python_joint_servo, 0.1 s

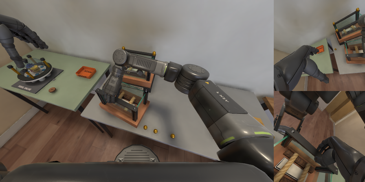R joints 80 1 -82 71 116 -85 -90, 363 122 208, 2 13 -99, -92 40 3, 21, tips 15 28 124, 21 65 125, 4 64 125, -12 58 122, -28 61 109. L joints 87 72 -38 116 85 -107 37, 372 359 472, 0 0 -100, -100 0 0, 96, tips 15 12 123, 21 -106 124, 4 -106 125, -13 -107 122, -28 -104 102. Torso joints 364. Base. Head 0 51. Camera 70 3 649, 62 0 -79, 0 -100 0
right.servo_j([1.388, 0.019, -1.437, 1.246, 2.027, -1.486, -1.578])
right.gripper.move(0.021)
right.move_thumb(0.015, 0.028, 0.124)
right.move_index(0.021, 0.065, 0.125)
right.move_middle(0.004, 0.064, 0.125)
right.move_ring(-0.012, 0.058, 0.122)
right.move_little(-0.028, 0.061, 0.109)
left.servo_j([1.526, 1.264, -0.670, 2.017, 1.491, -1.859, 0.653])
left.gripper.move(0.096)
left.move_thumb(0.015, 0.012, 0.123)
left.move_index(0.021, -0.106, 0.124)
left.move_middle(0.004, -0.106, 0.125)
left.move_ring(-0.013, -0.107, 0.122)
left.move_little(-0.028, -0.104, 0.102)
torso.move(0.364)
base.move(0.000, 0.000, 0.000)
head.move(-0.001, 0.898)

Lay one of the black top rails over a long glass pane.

right.servo_j([1.379, 0.020, -1.440, 1.246, 2.019, -1.481, -1.581])
right.gripper.move(0.007)
right.move_thumb(0.016, 0.043, 0.120)
right.move_index(0.020, 0.056, 0.123)
right.move_middle(0.004, 0.060, 0.124)
right.move_ring(-0.012, 0.058, 0.121)
head.move(0.000, 0.897)
